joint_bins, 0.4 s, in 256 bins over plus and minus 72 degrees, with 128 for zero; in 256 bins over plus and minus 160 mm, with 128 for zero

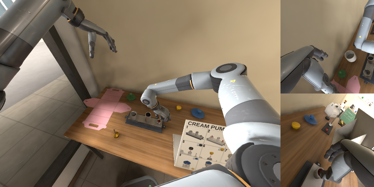R joints 82 57 -106 93 -92 93 -7, 447 -249 925, 1 -1 -100, -51 -86 0, 36, tips 16 21 123, 26 73 125, 6 73 125, -13 40 66. L joints 87 46 -41 81 95 -86 -6, 633 47 1334, 0 -1 -100, -48 88 -1, 96, tips 17 13 122, 29 -106 123, 6 -107 125, -18 -107 121. Torso joints 744. Base. Camera 131 -18 1503, 71 -17 -69, -23 -97 0

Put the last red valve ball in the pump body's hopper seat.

127 153 123 142 119 123 118 96 128 128 128 128 128 128 128 128 128 128 128 128 128 128 128 128 128 128 128 255 128 128 128 128 128 128 128 128 128 128 128 128 128 128 128 128
